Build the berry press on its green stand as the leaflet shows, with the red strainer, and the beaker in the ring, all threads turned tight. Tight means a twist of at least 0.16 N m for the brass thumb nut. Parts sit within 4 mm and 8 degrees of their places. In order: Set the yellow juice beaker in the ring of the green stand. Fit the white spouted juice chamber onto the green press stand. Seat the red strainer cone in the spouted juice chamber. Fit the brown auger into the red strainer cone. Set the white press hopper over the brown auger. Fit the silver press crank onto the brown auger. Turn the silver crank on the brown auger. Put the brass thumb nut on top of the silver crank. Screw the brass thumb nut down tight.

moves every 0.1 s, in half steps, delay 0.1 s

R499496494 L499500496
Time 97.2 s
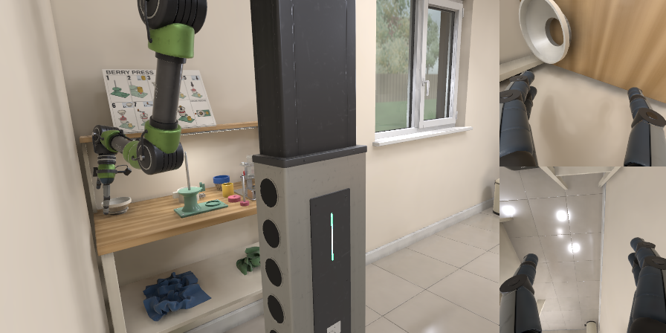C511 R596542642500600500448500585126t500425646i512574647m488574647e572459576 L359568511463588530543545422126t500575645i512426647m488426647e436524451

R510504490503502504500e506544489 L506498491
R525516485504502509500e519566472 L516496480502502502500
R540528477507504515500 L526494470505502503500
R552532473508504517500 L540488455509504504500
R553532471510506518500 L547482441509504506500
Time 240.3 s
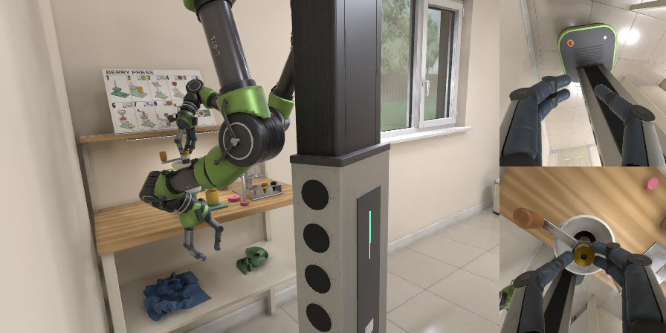C511 R435531530484598506533500594025t500479644i512520646m488521646e521508506 L464595446525597498582480554033t500526645i512475646m488475646e501512392

R500498498500614500500t500508498i500494499m500492498
R500498498500632500500t500506498i500495499m500493498
R500498498500638502500t500507498
R500500498502638502500
R500498498503616504500
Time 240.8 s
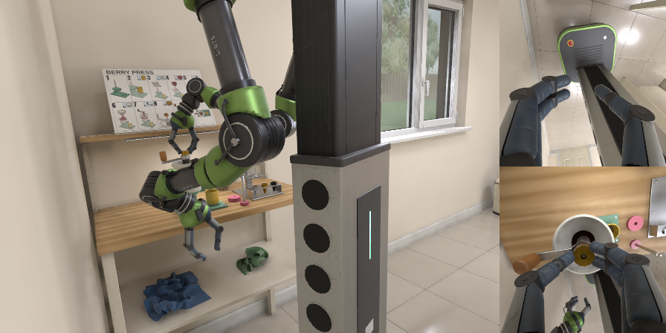C511 R435531530495599515594499535021t500480644i512518646m488519646e527511499 L464595446525597498582480554033t500526645i512475646m488475646e501512392

R500498498503578504500
Rt500503499i500498499m500497499
R502498498500508502500t500499500i500499500m500499500
R504498497500470500500t500498500i500501500m500501500
R504500499500426500500t500498500i500502500m500502500
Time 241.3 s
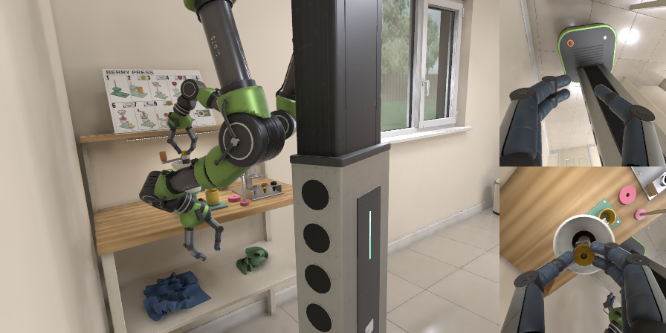C511 R435530531501599517600500493023t500479644i512519646m488519646e527511496 L464595446525597498582480554033t500526645i512475646m488475646e501512392

R506500499500388500500
R506500501500370500500
R504498501498362502500
R502496502498362502500
R502496502498386502500
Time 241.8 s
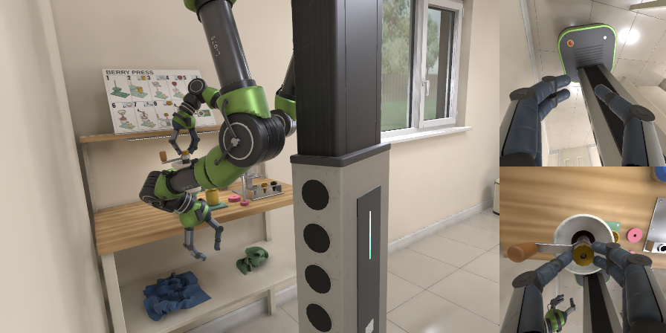C511 R435531530490599514578499563026t500478644i512521646m488521646e526511500 L464595446525597498582480554033t500526645i512475646m488475646e501512392

R502496500498430500500
Ri500501500m500501500
Ri500502500
Rm500501500
Ri500501500
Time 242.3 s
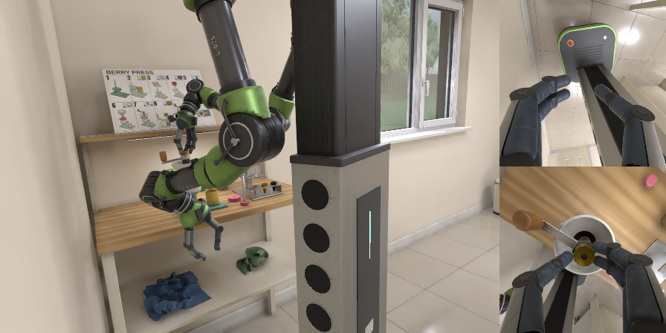C511 R435530530484599506537500593027t500478644i512522646m488522646e521508505 L464595446525597498582480554033t500526645i512475646m488475646e501512392

Rt500501501i500497500m500497500
R502500500500506500500i500499500m500499500
R502500500500518500500t500507498i500494498m500494498
R502500500500554500500t500501500i500499500m500499500
R502498498500592500500t500504499i500497500m500497500
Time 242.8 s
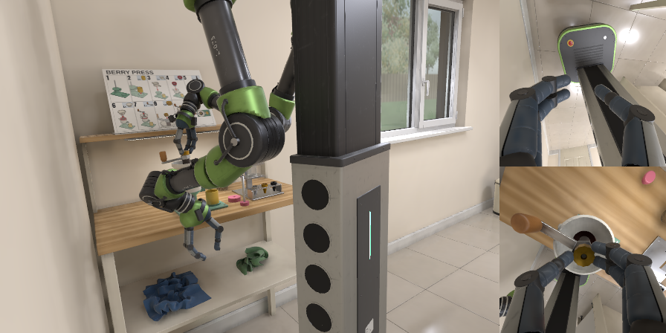C511 R435531530485599507543500590023t500480644i512519645m488520646e522508505 L464595446525597498582480554033t500526645i512475646m488475646e501512392

R500498498502618500500t500506498i500496499m500495499
R500498498502628502500t500508498i500495499m500494499
R500498498502632502500t500508497i500495498m500495498
R500498498500626502500t500509497i500493498m500494498
R498496498501594504500i500494498
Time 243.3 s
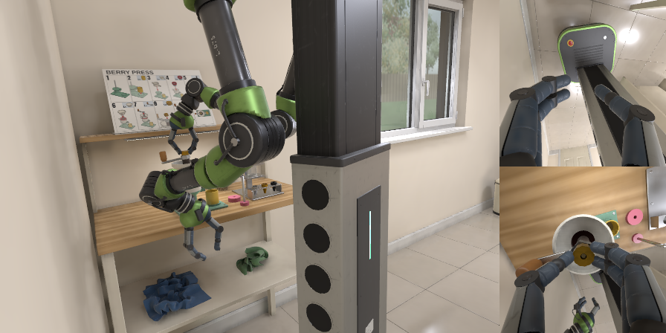C511 R435531530495599516594499533021t500480644i512519646m488519646e527511498 L464595446525597498582480554033t500526645i512475646m488475646e501512392

R500496500503556504500t500506498i500496499m500496499
R502496500502520502500t500502500i500498500m500498500
R504498497502490500500t500499500i500501500m500501500
R504498499500446500500t500497500i500502500m500502500
R506498499500404500500
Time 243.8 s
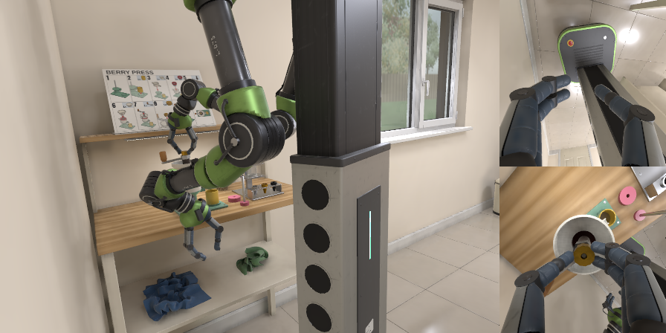C511 R435531531501599517600500493023t500480645i512520646m488520646e527511496 L464595446525597498582480554033t500526645i512475646m488475646e501512392

R506498501500376500500
R506498501500364500500
R504498501498362502500
R502498500496368503500
R502498500496400501500
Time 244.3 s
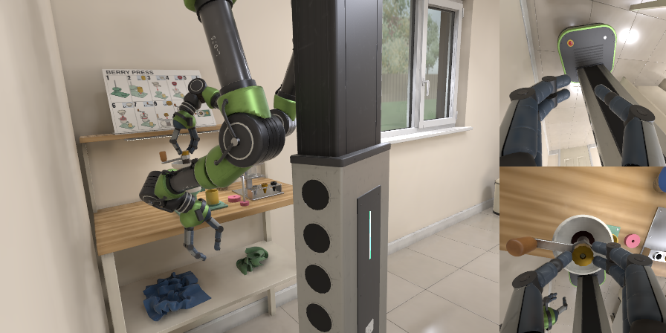C511 R435531531487598512563499577027t500477645i512521646m488521646e526510501 L464595446525597498582480554033t500526645i512475646m488475646e501512392

R502498500498440500500t500502501i500498501m500498501
R504498499500480498500t500501500i500499500m500499500
R504498497500510498500t500507498i500494498m500494498
R502498498500554498500t500501500i500499500m500499500
R502498498500596500500t500504499i500496499m500496499
